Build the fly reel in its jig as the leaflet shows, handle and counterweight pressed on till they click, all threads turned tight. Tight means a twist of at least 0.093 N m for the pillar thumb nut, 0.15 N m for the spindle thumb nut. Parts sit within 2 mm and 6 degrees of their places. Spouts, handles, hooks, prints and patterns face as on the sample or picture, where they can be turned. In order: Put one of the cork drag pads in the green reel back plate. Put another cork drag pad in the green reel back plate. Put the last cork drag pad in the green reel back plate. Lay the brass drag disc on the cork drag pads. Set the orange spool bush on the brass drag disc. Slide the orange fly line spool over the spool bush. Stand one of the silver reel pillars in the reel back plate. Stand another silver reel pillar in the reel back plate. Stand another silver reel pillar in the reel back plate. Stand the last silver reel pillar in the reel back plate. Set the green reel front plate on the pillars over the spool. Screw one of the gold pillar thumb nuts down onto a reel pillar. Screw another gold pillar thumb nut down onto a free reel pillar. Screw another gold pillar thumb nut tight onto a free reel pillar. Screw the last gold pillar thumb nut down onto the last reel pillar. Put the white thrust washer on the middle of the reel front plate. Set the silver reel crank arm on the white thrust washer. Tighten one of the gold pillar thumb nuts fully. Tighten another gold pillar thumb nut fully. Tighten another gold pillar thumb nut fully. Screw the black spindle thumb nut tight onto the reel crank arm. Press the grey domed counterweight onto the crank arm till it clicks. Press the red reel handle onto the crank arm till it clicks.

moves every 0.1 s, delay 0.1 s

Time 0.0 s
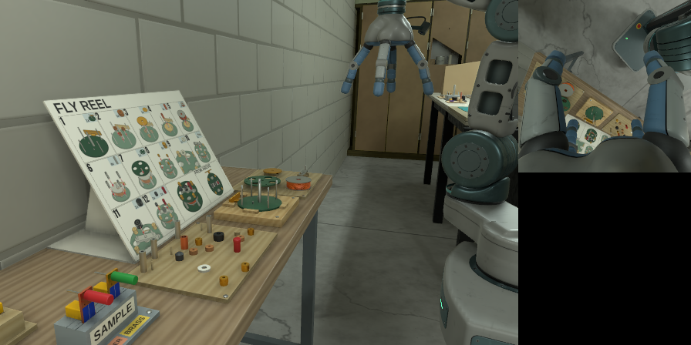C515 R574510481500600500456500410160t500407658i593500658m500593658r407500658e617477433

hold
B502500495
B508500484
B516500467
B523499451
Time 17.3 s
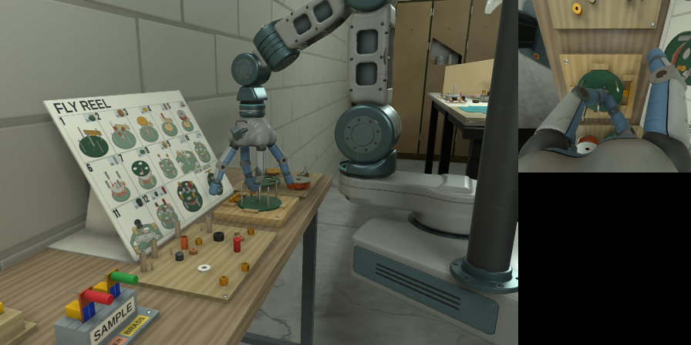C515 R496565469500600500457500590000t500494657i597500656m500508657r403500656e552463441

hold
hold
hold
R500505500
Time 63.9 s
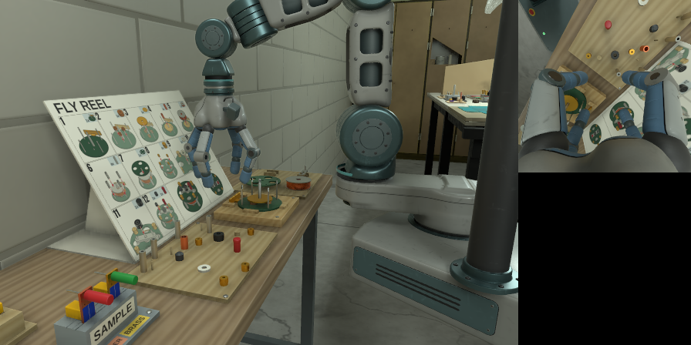C515 R479551440501600500409500540078t500453658i549500658m500550658r449500658e546463433

R482505470500495501500t500513500i487500500m500487500r513500500
R483507472499495500500t500513499i487500499m500486499r513500499
R485509476499496500500t500513499i487500499m500486499r514500499
R487510479500497501500t500513500i487500500m500487500r513500500
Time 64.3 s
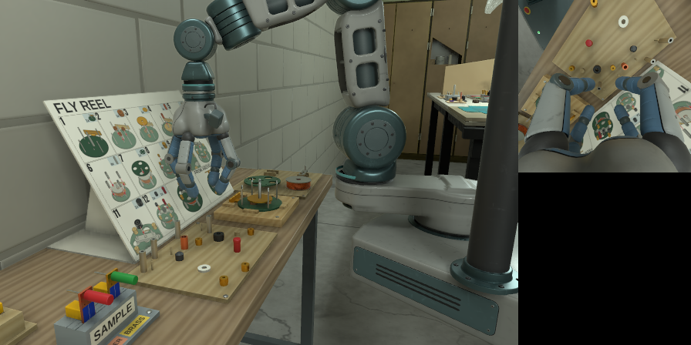C515 R471554428501600500406501534047t500469658i534500657m500535658r463500658e538464429

R489511481500497501500t500510500i488500500m500488500r512500500
R490513483500497500500t500505500i494500500m500493500r511500500
R491516486500498500500t500502500i495500500m500494500r506500500
R494517489500498500500i499500500m500499500
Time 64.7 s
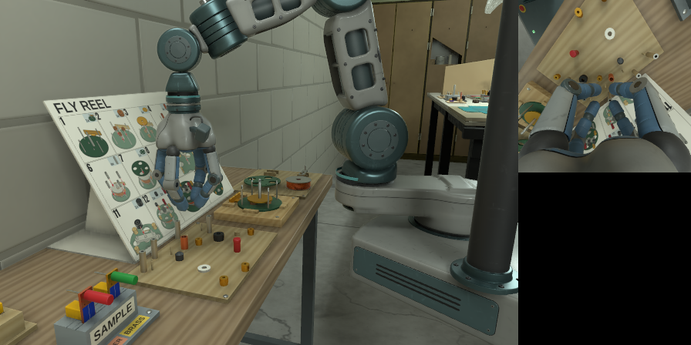C515 R466559420501600500405500530024t500480657i523500657m500523658r477500658e531466426

R497514494t500505498i493500497m500493497r505500497
R499510498t500501500i499500500m500499500r501500500
R500505500499500501500i499500500m500499500r502500500
Rt500498501r500500501
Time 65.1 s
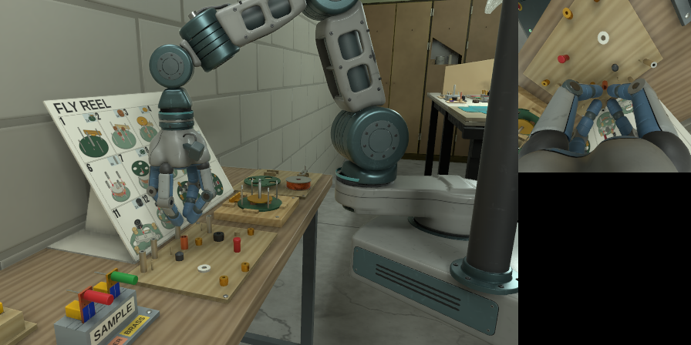C515 R465564417501600500404500528017t500482657i519500656m500519657r480500657e529467425

Ri500500501
hold
R500501500
R500506500
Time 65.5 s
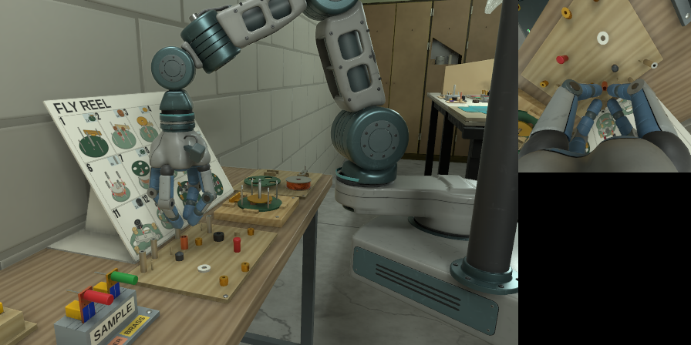C515 R465565418500600500404500528020t500481658i519500658m500520657r480500657e529467425

R500513500
R500519500
R500521500
R500517501
